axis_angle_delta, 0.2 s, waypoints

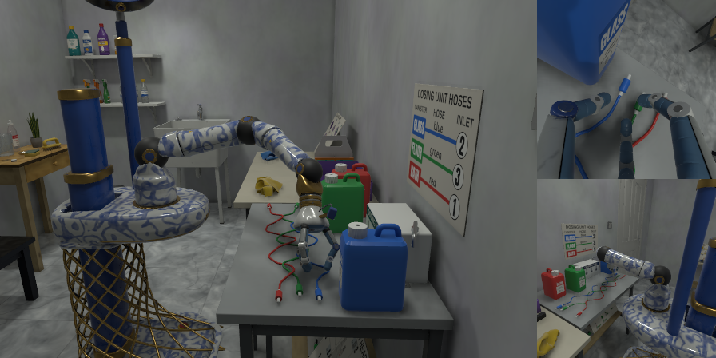R 583 -363 61, 3 -58 -82, -100 -4 0, 42, tips 0 -34 147, 23 13 147, -24 13 147. Base. Camera 531 -1224 529, -6 96 -27, 100 6 -2

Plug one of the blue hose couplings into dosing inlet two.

position: 0.0 0.0 0.1; gripper: 2.9; thumb: 0.0 0.0 0.0; index: -1.1 -0.6 0.1; middle: 1.1 -0.6 0.1
base: 0.0 -0.1 0.0
